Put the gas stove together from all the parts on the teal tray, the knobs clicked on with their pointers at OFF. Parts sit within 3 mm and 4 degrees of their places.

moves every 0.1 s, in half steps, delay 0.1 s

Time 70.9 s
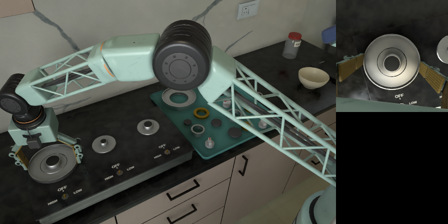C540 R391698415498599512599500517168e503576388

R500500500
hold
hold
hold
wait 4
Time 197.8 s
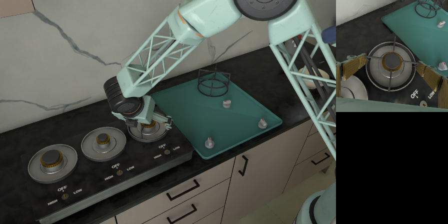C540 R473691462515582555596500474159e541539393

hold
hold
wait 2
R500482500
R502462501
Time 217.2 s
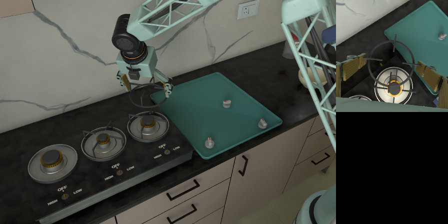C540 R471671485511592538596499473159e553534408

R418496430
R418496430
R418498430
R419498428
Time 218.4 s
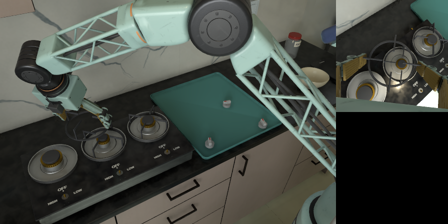C540 R418669438511592538596499473159e519556388

R420508431
R421512429
R424524432
R440546448
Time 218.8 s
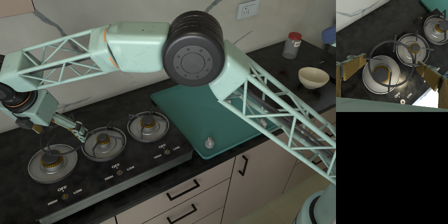C540 R398671421511592537596499474159e503574378

R460566467
R480564486
R494548498
R502524501
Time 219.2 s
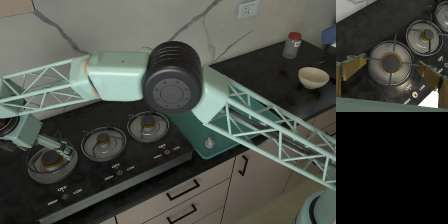C540 R390683414511592539597499474159e497582376

hold
hold
hold
R500506500493500502500
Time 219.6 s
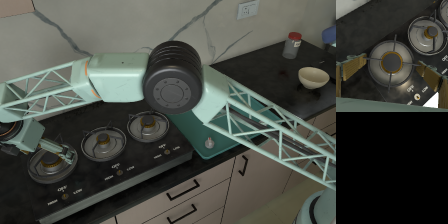C540 R391686414510592538597500474159e497582376

R500512500487500503500
R500514503
R500514503
R502510501
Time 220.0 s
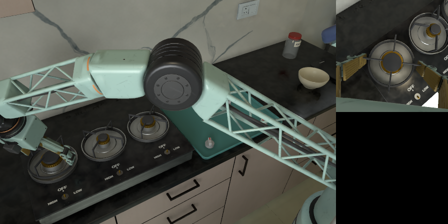C540 R390688415509594533597500474159e498581378

R503508503
R502508501503500500500
R500510500507500498500
R497510497510500498500
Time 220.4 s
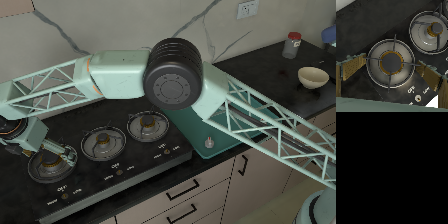C540 R391690415509594533597500474159e498582378

R498508496
R500504497504500498500
hold
R500500500500500500500
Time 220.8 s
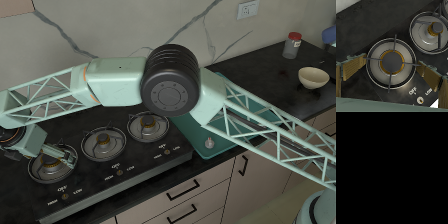C540 R391692415510592538597500474160e496584376

hold
R502502501500500500516
hold
hold
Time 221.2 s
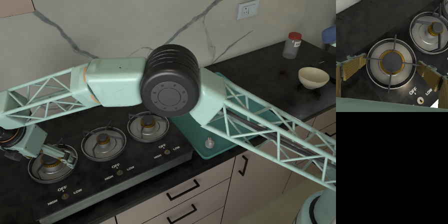C540 R391692415510592538597500474160e496584376

R500498500
hold
hold
hold
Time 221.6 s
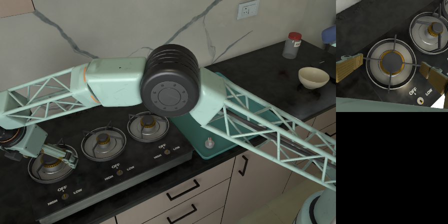C540 R391692415510592538597500474176e496584376

R500482500
R502458501
R509432505
R523422513500498500500
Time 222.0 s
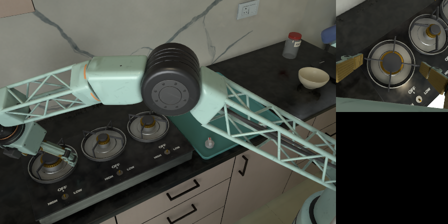C540 R391688415510592538597500474176e497582376

R542436527497492500500
R562460538496482499460
R574480546494472498460
R580484548493468496460
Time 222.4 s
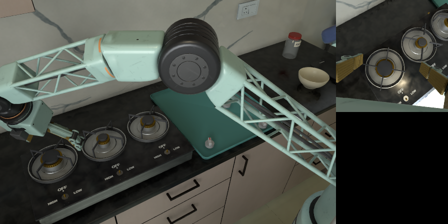C540 R399675420507592538598500481176e508568379

R588486554493468496500
R592490555491468495460
R593492556491470495460
R594494559493470496460
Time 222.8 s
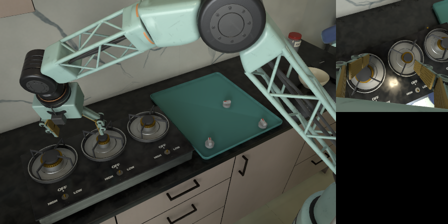C540 R418672431499594534600499507139e527549385

R595496558493470496460
R596496556491470495460
R594498559491470495460
R594498559493470496460
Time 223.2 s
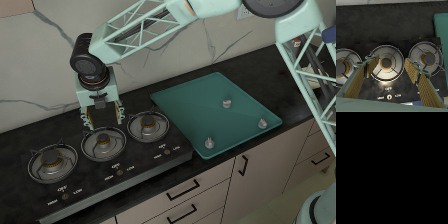C540 R439672444492596528595498531081e546535392

R593498556494470495468
R595500558494470495500
R594504559494470495500
R595504558494468495500
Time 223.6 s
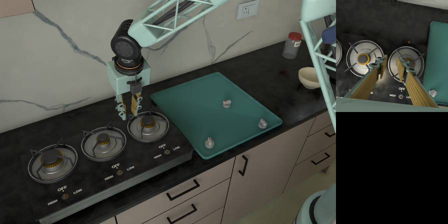C540 R462672458487597520583500555035e566526401

R593504556495468493500
R595504558495468493500
R593508556496468492500
R595510558499470492500
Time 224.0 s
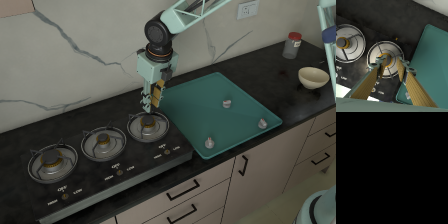C540 R480673469485598514569501572035e575523405

R594510559500470490500
R594510559500468490500
R592512558500468490500
R593512556499468489500
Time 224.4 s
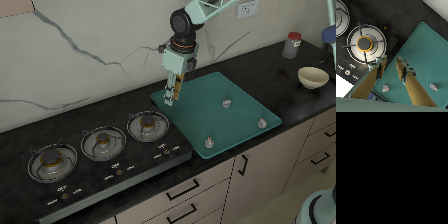C540 R501675482486599509550499587035e584522412

R593514556499468489500
R594516559500468490500
R595516558500468490500
R594518559502468488500
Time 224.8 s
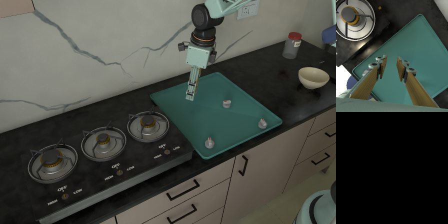C540 R521678494489599504527499596035e591522419

R594518559502468488500
R591520557500468490500
R582520552500466490500
R574522546500466487500
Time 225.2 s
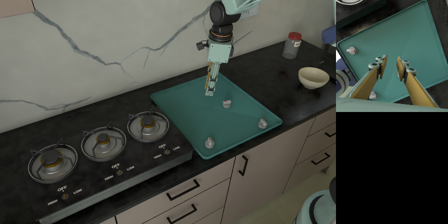C540 R542682507493600501502499600035e597523427

R563522539502466488500
R556528536500470490500
R559544536502482491500
R558560537
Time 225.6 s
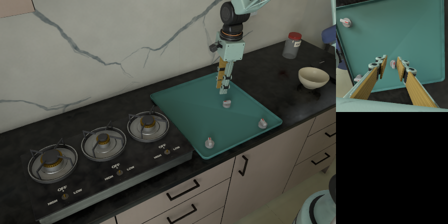C540 R556686516497600499477500597035e599526436

R538558526
R518544512
R503526503
hold
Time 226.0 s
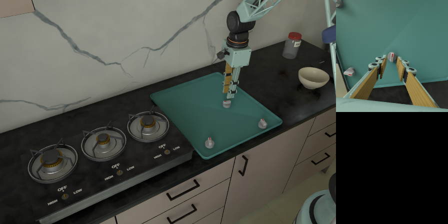C540 R565698521499600499475501597035e600531445

hold
hold
R500516500
R498532499
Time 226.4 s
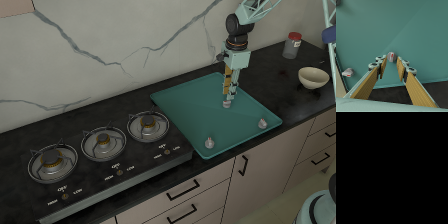C540 R565699521500600500475500597035e599531445

R497542500
R498538499
R500530500
R500518500
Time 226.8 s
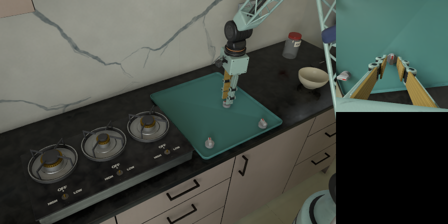C540 R565707521500600500475500597035e597534449

R500508500
hold
R500500500
R500500500500500500465
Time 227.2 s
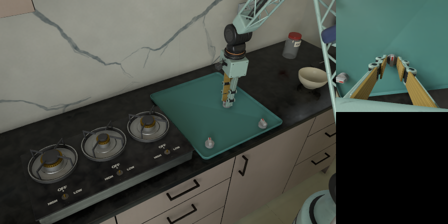C540 R565709521500600500475500597035e596535451

hold
hold
hold
hold
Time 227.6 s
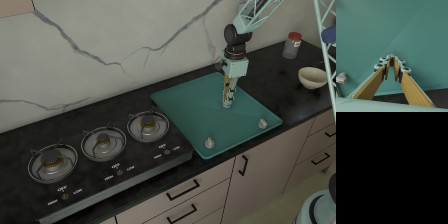C540 R565709521500600500475500597012e596535451

hold
hold
hold
R500482500
R498460499
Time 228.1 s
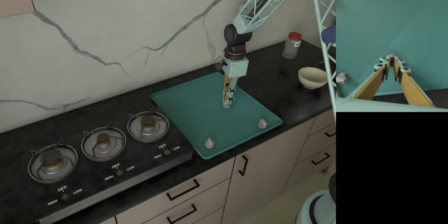C540 R565709521500600500475500597011e596535451

R490434490
R478420482
R463416467
R449424455
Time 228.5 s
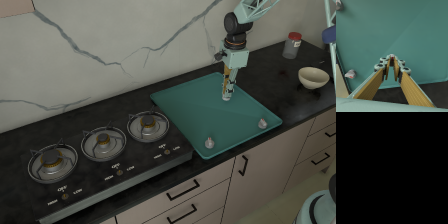C540 R562694518500600501475499597011e599530442

R437438445497510500500
R430450440497520500500
R426462436496526502500
R421470432497528503500
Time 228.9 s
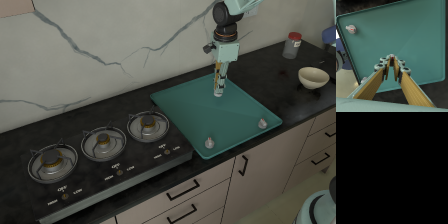C540 R546680504501600501488499599011e596523425

R420474431497524503500
R419480428496522502500
R421482429496520502500
R418484430497520503500
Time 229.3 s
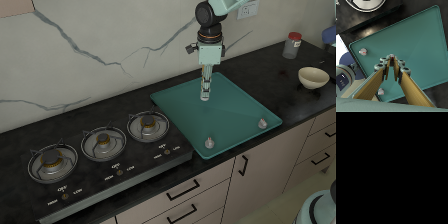C540 R531676491501600502503498600011e592521418

R419486428496520505500
R419488428496520505500
R418490430497518503500
R418490430496518502500
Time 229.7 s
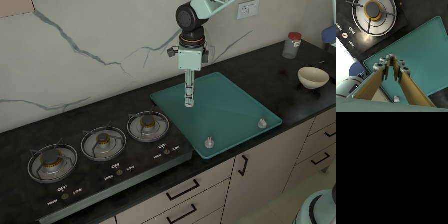C540 R513672476501600502518498598011e586521411

R418494430496520502500
R418494427496520505500
R416494428497520503500
R419494428497520503500
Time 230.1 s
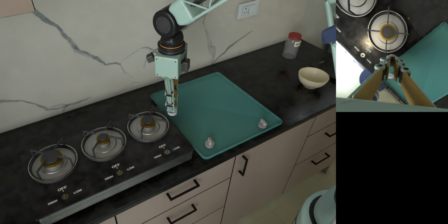C540 R495670460501600502532498595011e579522405

R416498428497518503500
R418498427497518503500
R416500428497520503500
R419500428497520503500
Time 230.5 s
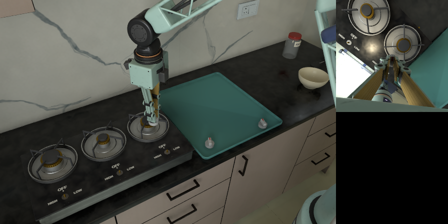C540 R478669445501600502546498589011e570524400

R418502430496518505500
R416502428496518505500
R416502428497520503500
R416504428497520503500
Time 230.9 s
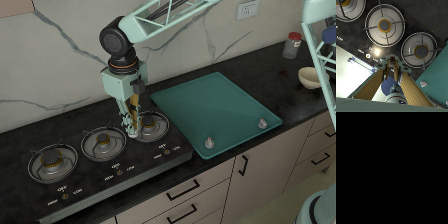C540 R458669428501600501560498580011e556529394

R416504428497520503500
R416506428497518503500
R418508430497518503500
R418508430497520503500
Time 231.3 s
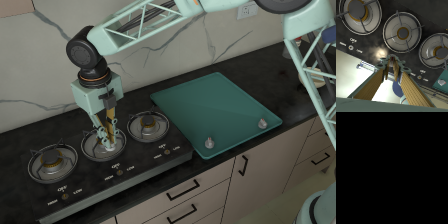C540 R442669414501600501569498572011e547534389

R416508428497520503500
R416510428499520502500
R420512431500524503500
R423516434499526504500
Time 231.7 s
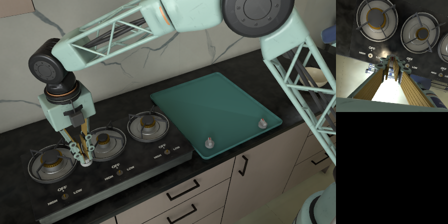C540 R425670399502600501580498560011e534542383

R429524439499520504500
R437534445497510503500
R457538462
R477536481
